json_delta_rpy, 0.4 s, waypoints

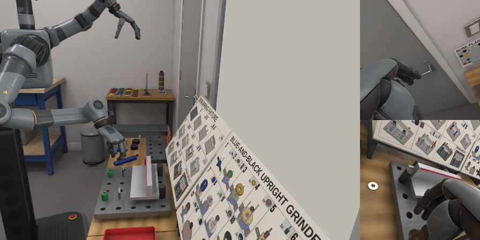R 347 -399 907, 0 -3 -100, 53 -84 3, 26, tips 16 26 123, 25 68 124, 6 68 124, -13 42 61. L 511 33 1384, 0 0 -100, -100 0 0, 96, tips 17 13 122, 29 -106 123, 6 -107 125, -18 -107 121. Base. Camera 159 -1385 1412, 41 85 -32, 91 -42 4

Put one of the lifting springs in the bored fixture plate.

{"right": {"position": {"x": 72.4, "y": 124.2, "z": -1.7}, "rotation": {"roll": 0.7, "pitch": 0.2, "yaw": 9.4}, "grip": 0.28, "thumb": {"thumb_x": 0.0, "thumb_y": -1.1, "thumb_z": 1.0}, "index": {"index_x": -0.2, "index_y": 0.1, "index_z": 0.0}, "middle": {"middle_x": 0.0, "middle_y": 1.1, "middle_z": 1.0}, "ring": {"ring_x": 0.0, "ring_y": -1.1, "ring_z": 5.0}}, "left": {"position": {"x": 0.7, "y": 0.0, "z": -0.2}, "rotation": {"roll": 0.0, "pitch": -0.1, "yaw": 0.0}}}
